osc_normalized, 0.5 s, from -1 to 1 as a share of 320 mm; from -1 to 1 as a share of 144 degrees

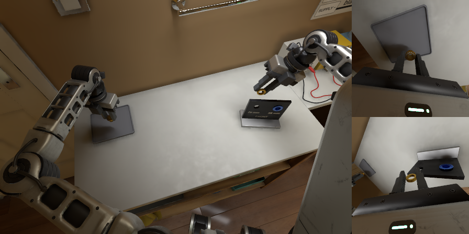R 583 0 163, -6 43 -90, 13 -89 -43, 27. L 414 530 86, 0 0 -100, -1 -100 0, 27. Base. Camera 84 174 690, 52 15 -84, 22 -98 -4

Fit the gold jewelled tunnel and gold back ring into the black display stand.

[0.000, 0.000, 0.000, 0.000, 0.000, 0.000, 0.98, 0.008, -0.060, 0.017, -0.023, -0.072, -0.037, 1.00, 0.000, 0.000, 0.000]
